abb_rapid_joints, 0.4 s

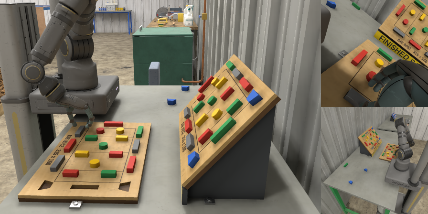R joints 45 35 -56 134 70 74 -147, 125 -239 52, 3 19 -98, 100 -3 3, 30, tips 12 16 105, 18 59 106, 3 59 106. Torso joints 592. Base. Camera 424 -1124 433, -5 94 -34, 100 5 -1
MoveAbsJ [44.8,34.7,-56.2,134.3,69.7,74.0,-146.8], vmax, fine, tool0;
g_MoveTo 30.2;
Set_thumb [11.9,16.3,104.7];
Set_index [17.6,58.9,105.7];
Set_middle [3.3,59.2,105.5];
Set_torso [592.5];
Set_base [0.0,0.0,0.0];

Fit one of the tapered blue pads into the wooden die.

MoveAbsJ [22.2,22.2,-57.5,139.0,67.5,65.1,-137.3], vmax, fine, tool0;
g_MoveTo 44.9;
Set_thumb [12.9,9.8,104.7];
Set_index [17.5,67.9,105.6];
Set_middle [3.3,67.3,105.0];
Set_torso [591.1];
Set_base [-0.2,-0.1,0.0];
